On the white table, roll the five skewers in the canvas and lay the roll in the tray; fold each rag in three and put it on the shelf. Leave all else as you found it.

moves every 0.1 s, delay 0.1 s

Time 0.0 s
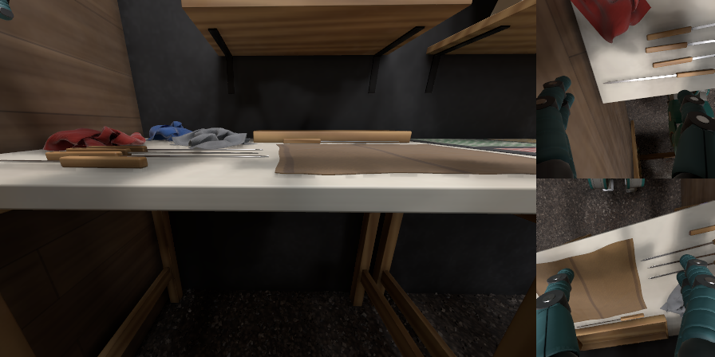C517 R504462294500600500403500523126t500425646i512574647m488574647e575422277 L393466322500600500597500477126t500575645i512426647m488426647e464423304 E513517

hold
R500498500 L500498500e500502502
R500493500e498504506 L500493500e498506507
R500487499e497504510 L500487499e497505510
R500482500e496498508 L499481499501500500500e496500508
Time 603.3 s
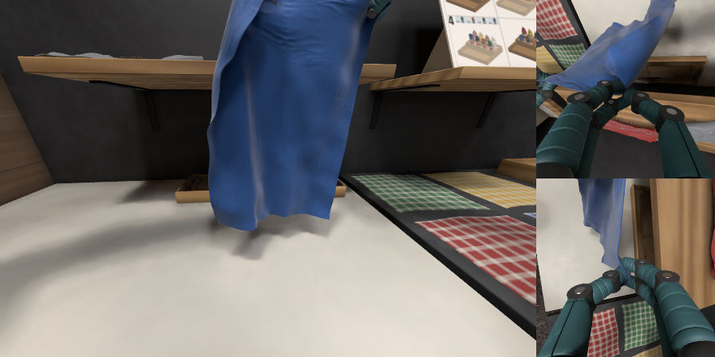C522 R533471321463587532493464593000t500496645i512502648m488502646e610418251 L495469318528589537404523516000t500505646i512493648m488500647e415451278 E495522

R504496502 L503501502
L501501500
hold
hold
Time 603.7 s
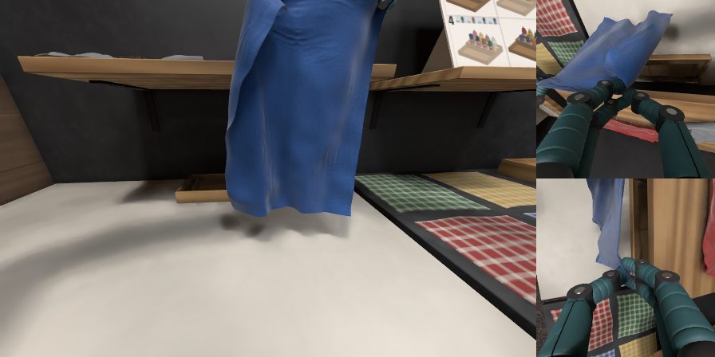C522 R535469322466588532491463593000t500496645i512502648m488502646e610418251 L496469319528588538404523515000t500505646i512493648m488500647e416451278 E495522

hold
hold
hold
hold
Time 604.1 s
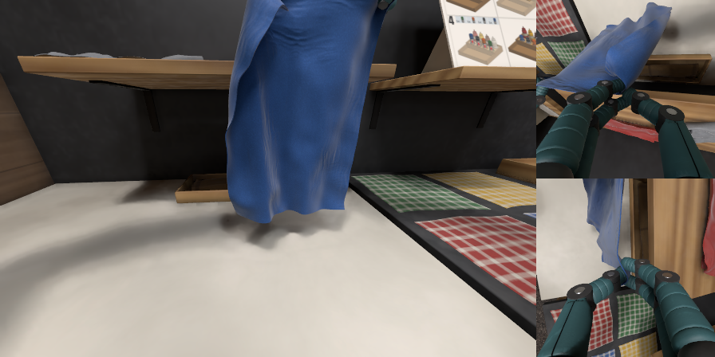C522 R535469322466588532491463593000t500496645i512502648m488502646e610418251 L496469319528588538404523515000t500505646i512493648m488500647e416451278 E495522

hold
hold
hold
hold
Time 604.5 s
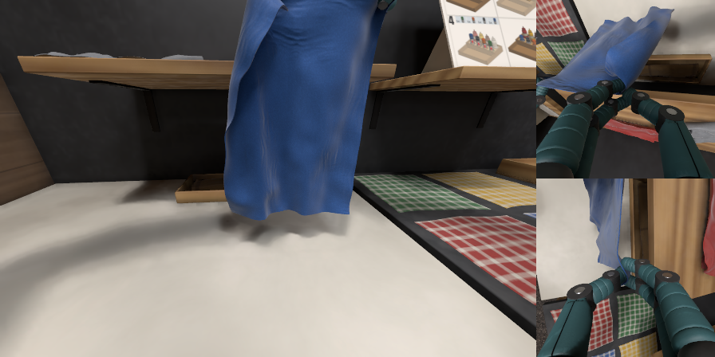C522 R535469322466588532491463593000t500496645i512502648m488502646e610418251 L496469319528588538404523515000t500505646i512493648m488500647e416451278 E495522

hold
hold
hold
hold
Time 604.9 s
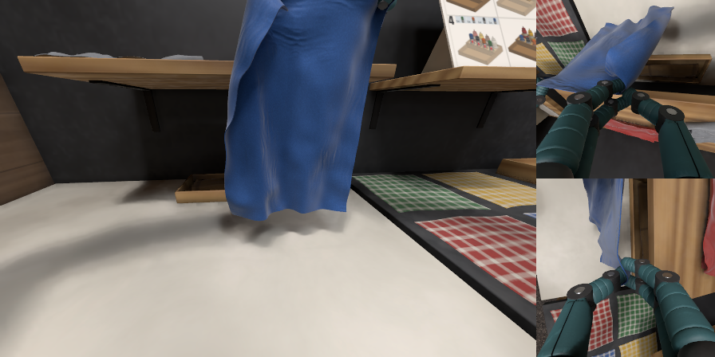C522 R535469322466588532491463593000t500496645i512502648m488502646e610418251 L496469319528588538404523515000t500505646i512493648m488500647e416451278 E495522

hold
hold
hold
hold
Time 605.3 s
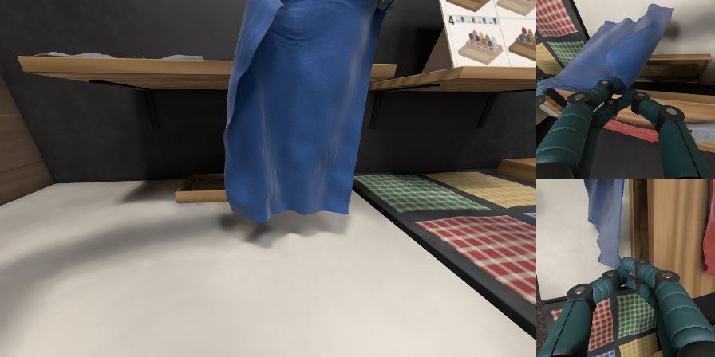C522 R535469322466588532491463593000t500496645i512502648m488502646e610418251 L496469319528588538404523515000t500505646i512493648m488500647e416451278 E495522

hold
hold
hold
hold
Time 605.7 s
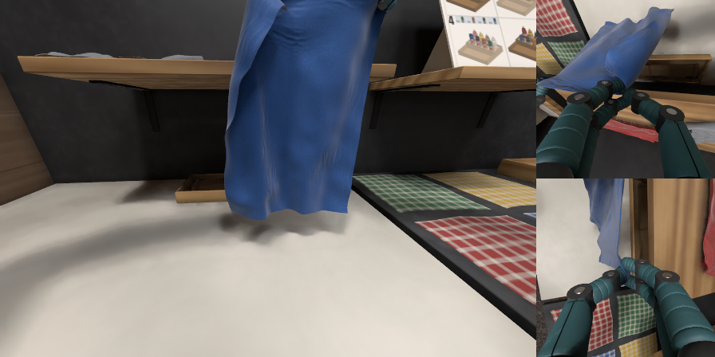C522 R535469322466588532491463593000t500496645i512502648m488502646e610418251 L496469319528588538404523515000t500505646i512493648m488500647e416451278 E495522

hold
hold
hold
hold
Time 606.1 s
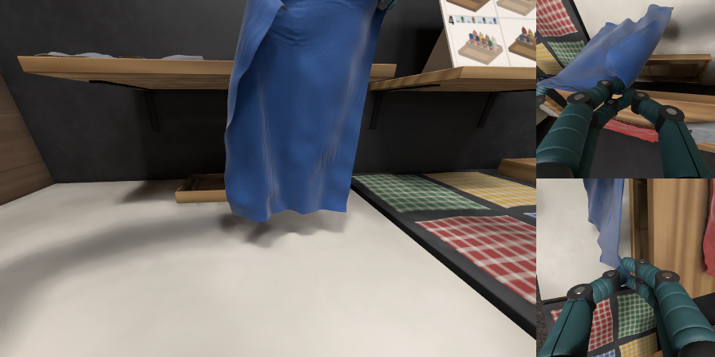C522 R535469322466588532491463593000t500496645i512502648m488502646e610418251 L496469319528588538404523515000t500505646i512493648m488500647e416451278 E495522

hold
hold
hold
hold
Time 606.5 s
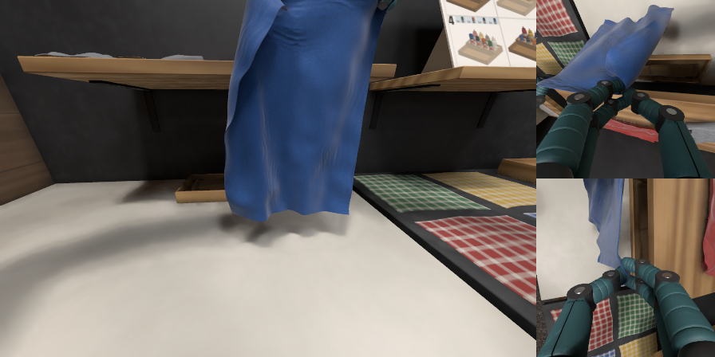C522 R535469322466588532491463593000t500496645i512502648m488502646e610418251 L496469319528588538404523515000t500505646i512493648m488500647e416451278 E495522

hold
hold
hold
hold
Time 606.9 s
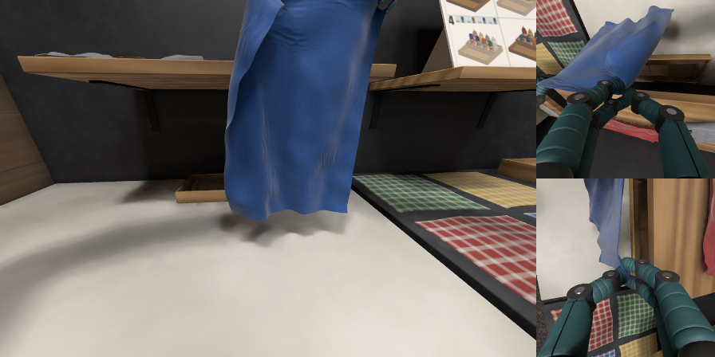C522 R535469322466588532491463593000t500496645i512502648m488502646e610418251 L496469319528588538404523515000t500505646i512493648m488500647e416451278 E495522

hold
hold
hold
hold
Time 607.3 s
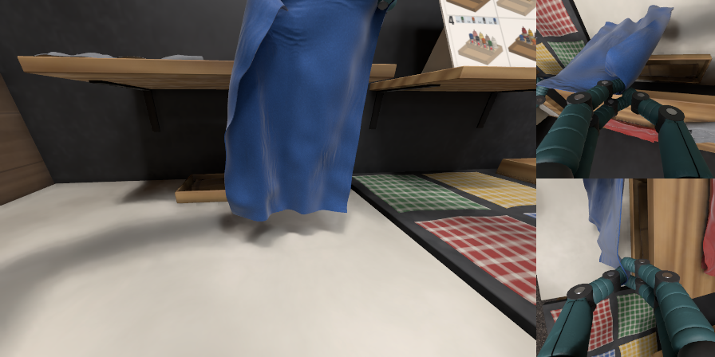C522 R535469322466588532491463593000t500496645i512502648m488502646e610418251 L496469319528588538404523515000t500505646i512493648m488500647e416451278 E495522

hold
hold
hold
R500501502501500500500 L500501502501501502500
R499502504502500499500 L500502504502503503500
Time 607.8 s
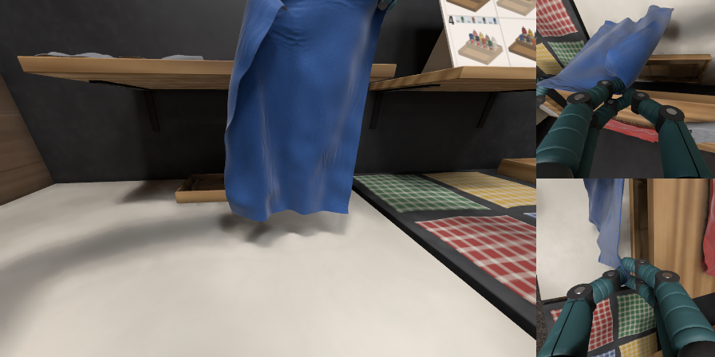C522 R535469322466588533491463592000t500496645i512502648m488502646e610418251 L496469319527588539404522516000t500505646i512493648m488500647e416451278 E495522

R499503507502500499500 L500504507503505504500
R499504509503501500500 L499506509505507504500
R499504510504501500500 L499506510506507505500
R499504510504500499500 L499506510506507506500
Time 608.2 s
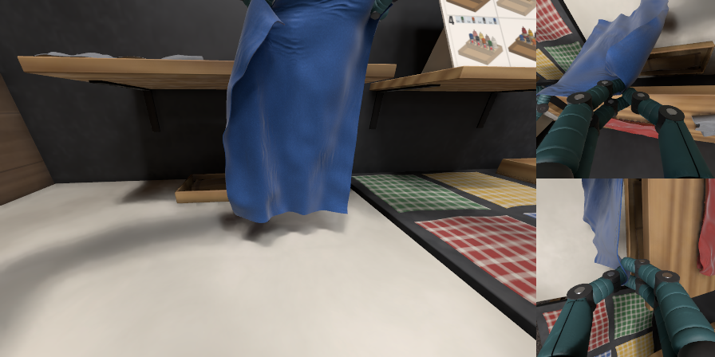C522 R534471327467587537492458590000t500496645i512502648m488502646e609418253 L496472323525587543405513528000t500505646i512493648m488500647e416452278 E495522

R499504510503500499500 L499506510505508506500
R499504509503501499500 L499507510505508505500
R498505509504501499500 L499507509506508505500
R499506508504500500500 L499507508506508505500
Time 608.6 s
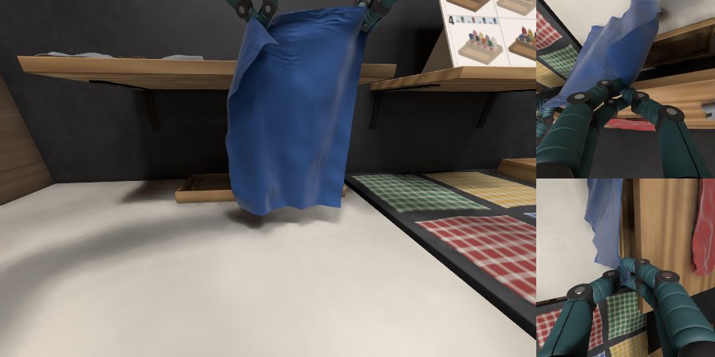C522 R534473330468585541492454589000t500496645i512502648m488502646e607418255 L496475327523586546408504539000t500505646i512493648m488500647e416453279 E495522

R499507506503500500500 L499509506505508505500
R500508504502500500500 L500510505505508505500
R499509504503500500500 L500510504505508505500
R499509504503500500500 L500510504505508505500
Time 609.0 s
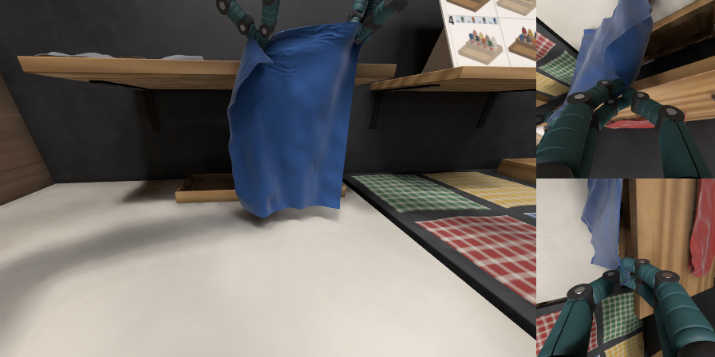C522 R534477333468584545492450586000t500496645i512502648m488502646e607419256 L496479330523584550413494550000t500505646i512493648m488500647e415456279 E495522

R500509503503500500500e499499500 L500511503505508506500
R500510502e499499500 L500512502505507505500
R500510500502500500500 L500512500503505503500
R500512498 L500513498501503502500
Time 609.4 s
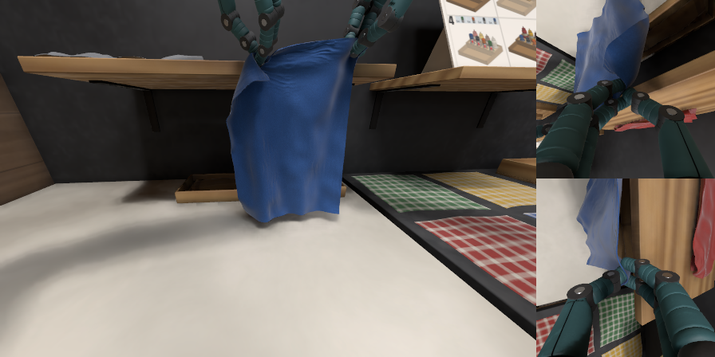C522 R534482334468582548492447585000t500496645i512502648m488502646e607419256 L496485330522582553420485558000t500505646i512493648m488500647e414458279 E495522

R500510496500500501500 L501510495e497501498
R501511493499500500500e504505501 L501511494499500500500
R501510492497500500500e505507502 L501510492497500500500
R501511491495500500500e504507503 L500512491495500500500
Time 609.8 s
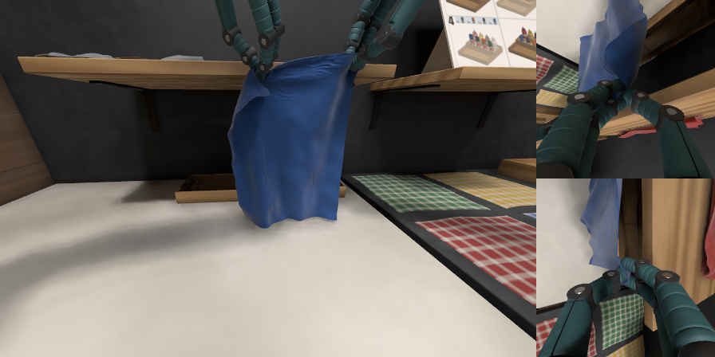C522 R534487330468583545492450586000t500496645i512502648m488502646e608421256 L496490327522583550421486559000t500505646i512493648m488500647e413460278 E495522

R501509491495500499500e503504501 L500509491495500499500
R501508490496500499500 L501508490495500499500
R501511489495500499500 L501510489495500500500
R501508490495500500500 L502507490495500500500
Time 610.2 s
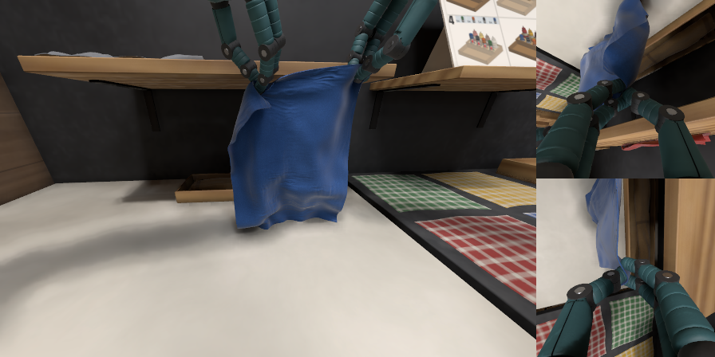C522 R534490326469587539491456589000t500496645i512502648m488502646e609422257 L496493323523587544420491560000t500505646i512493648m488500647e413461279 E495522

R501509490495500500500 L501509491495500500500
R501510491496500500500 L501511491496500499500
R501509491497500499500 L501510490496500499500
R501510491496500499500 L500510490496500500500
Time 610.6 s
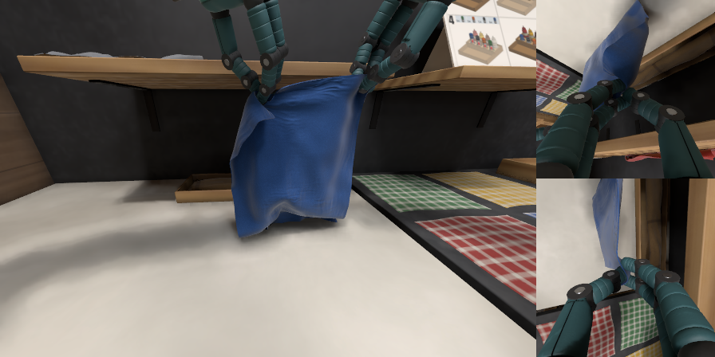C522 R534494322469589535491461592000t500496645i512502648m488502646e610423257 L497497319524589539420495560000t500505646i512493648m488500647e412464279 E495522

R501510491496500500500 L501510491497500500500
R501510491496500500500 L501510491496500500500
R501510491496500500500 L501510491496500500500
R501510491497500500500 L501510491497500499500
